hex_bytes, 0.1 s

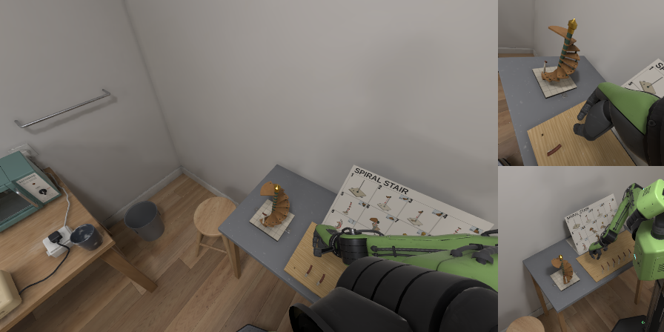R 227 684 275, -10 99 -10, 7 11 99, 1, tips 15 35 123, 16 59 124, 6 44 73, -10 40 65. Base. Head -29 46. Camera 825, 0 72 70, 100 0 0

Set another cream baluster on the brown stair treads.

8277CC84782A8006D8F5A7F07E680F7FC8168098008008008007FC80F800800800800800
